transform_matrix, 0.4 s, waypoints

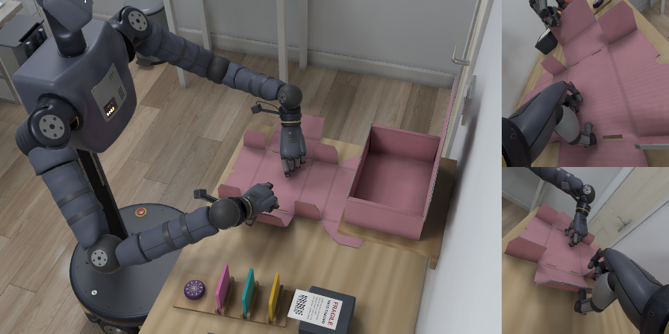R 575 -102 91, 8 26 -96, 29 92 27, 30, tips 16 16 107, 16 78 107, 6 44 74, -10 40 66, -21 39 60. L 573 139 0, 0 0 -100, -32 95 0, 30, tips 16 -16 107, 16 -78 108, 6 -44 75, -10 -40 66, -21 -39 60. Base. Camera 931 -977 1313, -26 61 -74, 94 33 -6
right matrix: -0.953 0.291 0.085 0.575 0.303 0.917 0.259 -0.102 -0.002 0.273 -0.962 0.091; gripper: 0.030; thumb: 0.016 0.016 0.107; index: 0.016 0.078 0.107; middle: 0.006 0.044 0.074; ring: -0.010 0.040 0.066; little: -0.021 0.039 0.060
left matrix: -0.949 -0.315 0.003 0.573 -0.315 0.949 0.001 0.139 -0.003 0.000 -1.000 0.000; gripper: 0.030; thumb: 0.016 -0.016 0.107; index: 0.016 -0.078 0.108; middle: 0.006 -0.044 0.075; ring: -0.010 -0.040 0.066; little: -0.021 -0.039 0.060
base: 0.000 0.000 0.000

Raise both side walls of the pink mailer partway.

right matrix: -0.953 0.281 0.113 0.576 0.303 0.883 0.359 -0.035 0.001 0.376 -0.926 0.123; middle: 0.006 0.044 0.075; little: -0.021 0.040 0.059
left matrix: -0.949 -0.314 0.000 0.573 -0.314 0.949 -0.002 0.140 0.001 -0.001 -1.000 -0.004; gripper: 0.031; thumb: 0.016 -0.015 0.108; index: 0.015 -0.079 0.108; ring: -0.010 -0.041 0.066; little: -0.021 -0.039 0.059
base: 0.000 0.000 0.001
